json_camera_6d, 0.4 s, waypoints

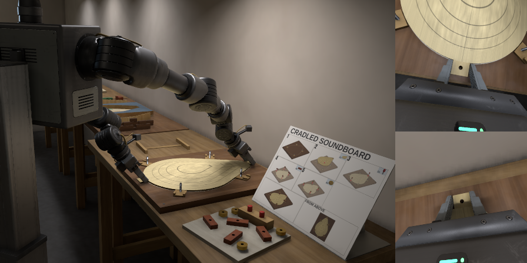R 226 127 1713, 56 65 50, 48 24 -85, 40. L -209 173 1480, 50 72 48, 47 24 -85, 40. Base. Camera 593, 4 -97 -26
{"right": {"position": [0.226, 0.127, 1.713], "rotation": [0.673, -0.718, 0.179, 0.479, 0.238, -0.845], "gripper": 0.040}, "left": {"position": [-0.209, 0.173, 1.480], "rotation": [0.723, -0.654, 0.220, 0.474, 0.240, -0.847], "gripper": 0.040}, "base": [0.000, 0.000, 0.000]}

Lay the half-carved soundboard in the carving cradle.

{"right": {"position": [0.225, 0.128, 1.713], "rotation": [0.673, -0.717, 0.180, 0.479, 0.237, -0.845], "gripper": 0.055}, "left": {"position": [-0.208, 0.174, 1.481], "rotation": [0.724, -0.654, 0.218, 0.472, 0.240, -0.848], "gripper": 0.056}, "base": [0.000, 0.000, 0.000]}
